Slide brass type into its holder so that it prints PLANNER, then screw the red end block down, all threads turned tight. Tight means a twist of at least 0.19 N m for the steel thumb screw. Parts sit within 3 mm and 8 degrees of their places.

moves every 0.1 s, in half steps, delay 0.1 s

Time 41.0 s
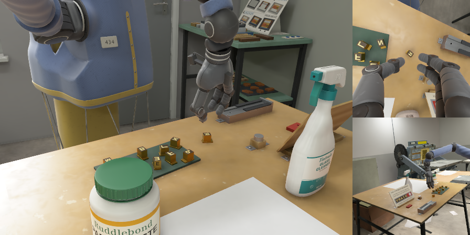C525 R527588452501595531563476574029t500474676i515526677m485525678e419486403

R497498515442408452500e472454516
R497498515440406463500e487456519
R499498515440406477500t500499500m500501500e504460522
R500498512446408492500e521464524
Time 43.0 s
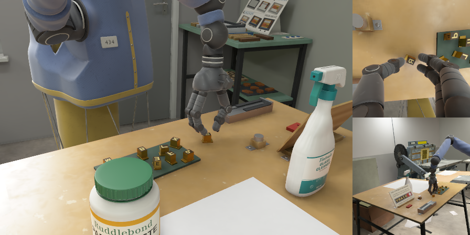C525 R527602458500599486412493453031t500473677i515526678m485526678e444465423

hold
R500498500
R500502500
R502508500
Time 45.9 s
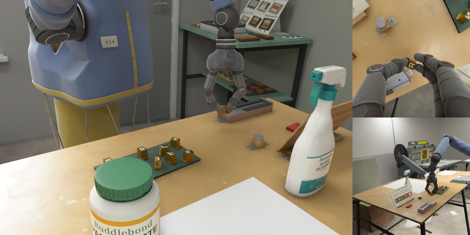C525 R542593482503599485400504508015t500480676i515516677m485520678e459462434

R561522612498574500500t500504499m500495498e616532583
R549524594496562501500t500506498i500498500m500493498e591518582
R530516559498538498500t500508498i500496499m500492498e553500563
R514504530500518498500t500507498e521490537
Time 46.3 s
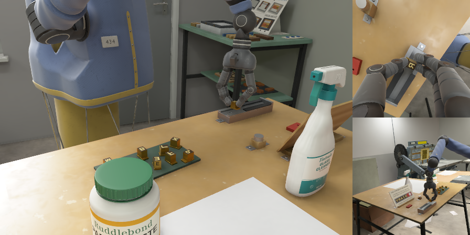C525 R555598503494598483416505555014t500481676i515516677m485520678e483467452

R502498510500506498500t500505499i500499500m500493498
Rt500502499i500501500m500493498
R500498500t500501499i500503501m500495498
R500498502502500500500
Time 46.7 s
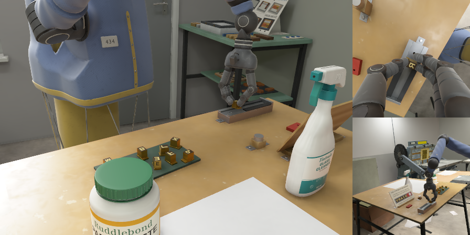C525 R556598505494598482419506559013t500482676i515514676m485520679e486465457

R500498502t500501500i500503501m500496499
R500504500504494501500m500496499
R502510500507492503500t500503499i500499500m500495498
R500510500i500499500m500495499
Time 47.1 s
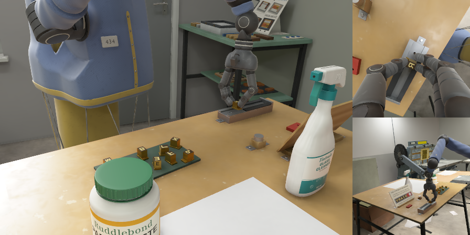C525 R556599504494599485418504557016t500480677i515517677m485519678e486466456

R501506504502498502500t500503499i500499500m500496499
R499502506502498502500i500501500
R501502504507500503500t500501500m500496499
R502502500511500506500m500497499
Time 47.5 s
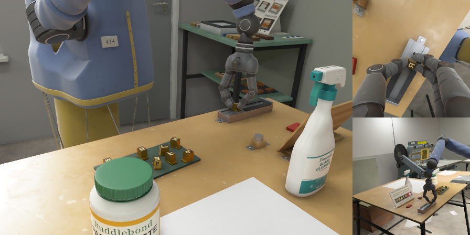C525 R556601505493599488417501555015t500481676i515516677m485520679e486468454

R503502495512500510500i500501501
R502502498510500508500
R502502502
R505500505t500501500i500501500
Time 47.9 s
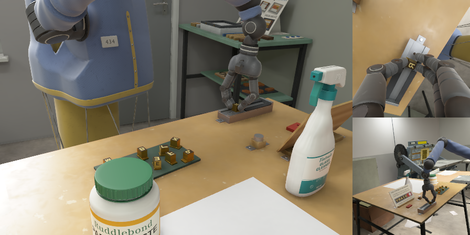C525 R557602504488599496417492555016t500481677i515518678m485520679e485471450

R508500509500500500500m500497499
R510500510
R510500508
hold
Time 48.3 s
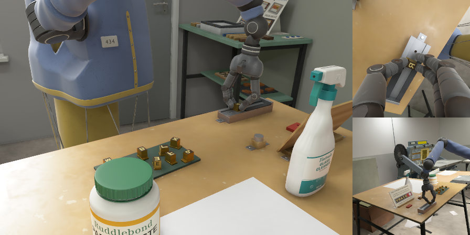C525 R558602505488599496417492555016t500481677i515518678m485520678e486472451

R503500504
hold
hold
R498492502
R494486501498500498500
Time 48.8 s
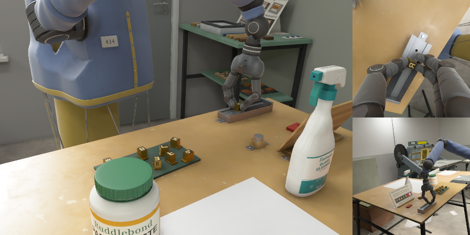C525 R559602505488599496417492555016t500481677i515518678m485521679e487472451

R486484501488500492500
R482484500483500485500
R486488503487500488500
R494494503495500497500
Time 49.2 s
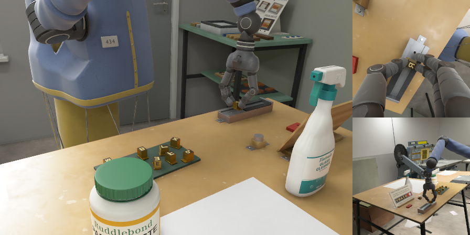C525 R556599505494599488417502555017t500480677i515518678m485520678e485468452

hold
hold
hold
hold
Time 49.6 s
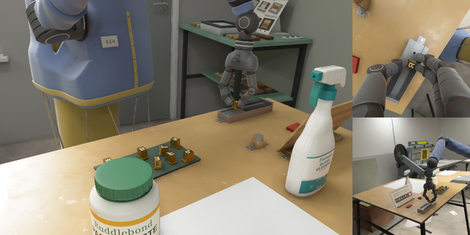C525 R556599504495599487417503555017t500480677i515518678m485520678e484467453

R498498502
hold
R498498502
R498498502
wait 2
R499502504494502499500e510494518
R499506506489504498500
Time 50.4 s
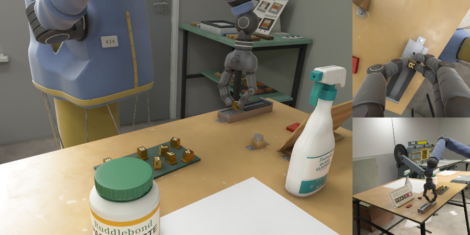C525 R556599504495599487417503555017t500480677i515518678m485520678e484467453

R500506508491502498500
R501506504
R500504502500500502500
R498502502505500503500
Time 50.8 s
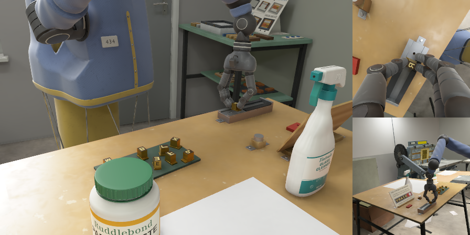C525 R556601505495598482418506556017t500480677i515518678m485520678e486466457

R500502502509500506500
R502502498514500508500
R504502497514500509500t500502499m500499500
R504502499510500508500
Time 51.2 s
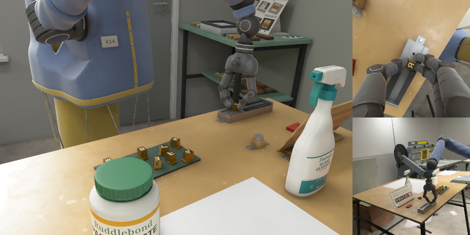C525 R556602504491599488418500557017t500479677i515518678m485519678e486469453

R507502503
R510500508
R510500510500500500500m500497499
R510500510i500499500
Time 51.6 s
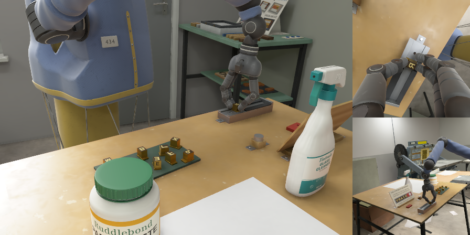C525 R557602504488599493418494557016t500481677i515518678m485520679e487471452

hold
hold
hold
Rm500498500
Rm500499500
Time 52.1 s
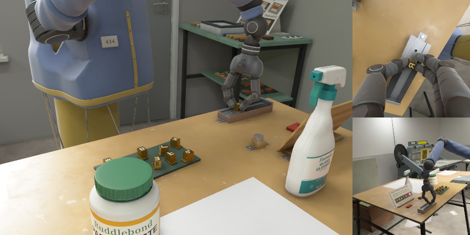C525 R558602505488599493418494557015t500481676i515518678m485520679e488471453

Rt500498500i500502500m500502500
Rt500497500i500504500m500503500
hold
Rt500497500
hold
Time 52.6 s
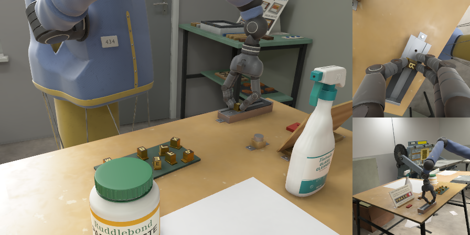C525 R558602505488599493418494557019t500480676i515520678m485523679e488471453

Rt500497501
R498492502500502500500
R498480500t500497501
R487466484497514496500t500499500m500499499
R468456463492534491500
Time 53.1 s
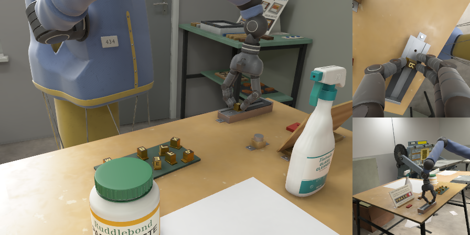C525 R558601505488599493418494557023t500477677i515521678m485523679e487470453

R449462439489556484500e428482437
R438478421489570474500e408492414
R430490414492576467500e392492409
R427496410497578464500e376466430
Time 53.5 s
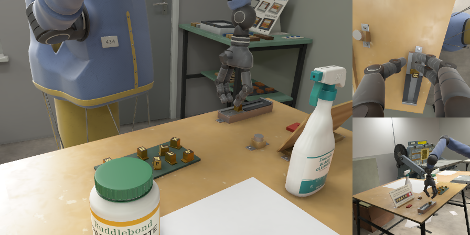C525 R549594493497599489445508583023t500476676i515521678m485522678e471466440

R427498410501580461500e369470434
R425496409503582461500e367500422
R424498405507584462500e367524416
R421500399510588467500e374530427
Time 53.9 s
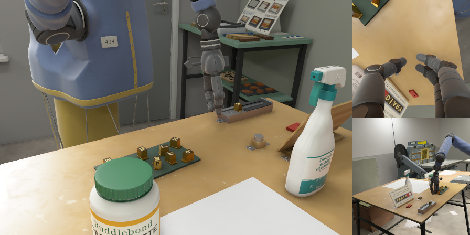C525 R533593474518597484504516599023t500476676i515521678m485522678e444462425

R421500397511590473500e383526441
R421498397509592482500e402520458
R421496397508594486500e422516475
R423500397504596489500e435512480
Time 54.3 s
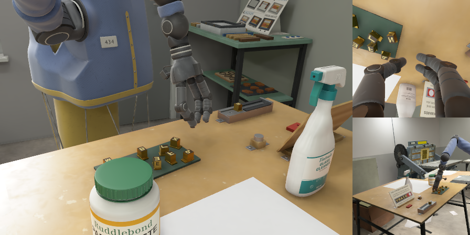C525 R516594451525594476566502575023t500476676i515521678m485522678e418467413

R423508397502594489500e446516482
R425520400499590486500e450510485
R433532409498580480500e450518483
R450530432499560482500e458524482
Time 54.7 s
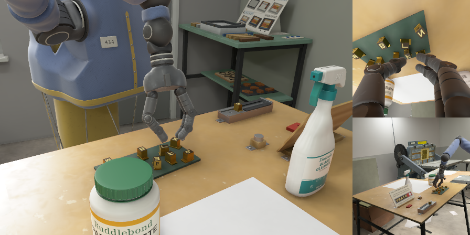C525 R498596429515592465598491517023t500476676i515521678m485522678e404469409

R470516463498534488500
R489504486497514494500
R498500498
hold
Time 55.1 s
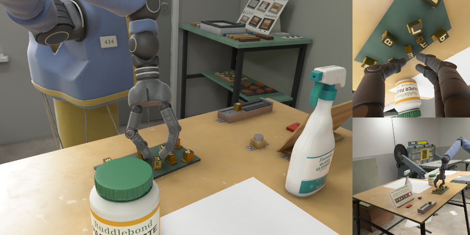C525 R490601419513591460597480487023t500476676i515521678m485522678e397473407

hold
hold
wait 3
R502496502
hold
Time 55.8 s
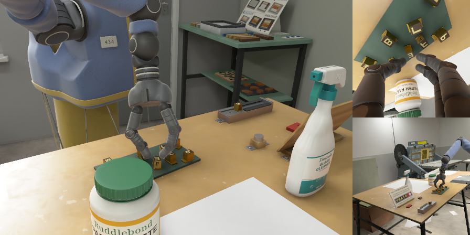C525 R490601419513591460597481487023t500476676i515521678m485522678e397473407

hold
R499498504
R498504502500502500500
R496512503
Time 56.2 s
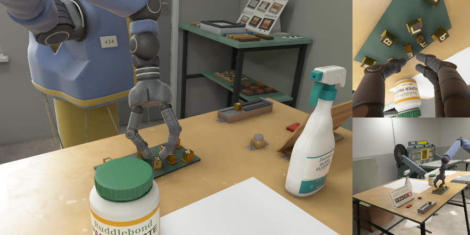C525 R490601419513591460597481487023t500476676i515521678m485522678e397473407

R496518503
R498520502
R500514502
R501508504
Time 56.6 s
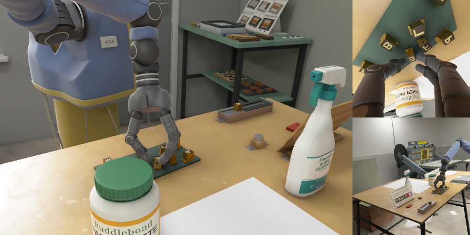C525 R490605418512591460597481486023t500476676i515521678m485522678e399475406

hold
hold
hold
Rt500505500i500495500m500496500
hold
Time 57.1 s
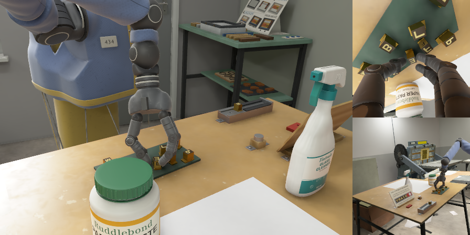C525 R490606418512591460597481486023t500476676i515521678m485522678e399476405

Rt500505500i500495500m500496500
Rt500501500i500499500m500499500
Rt500506498i500495498m500496499
Rt500512495i500490496m500491497
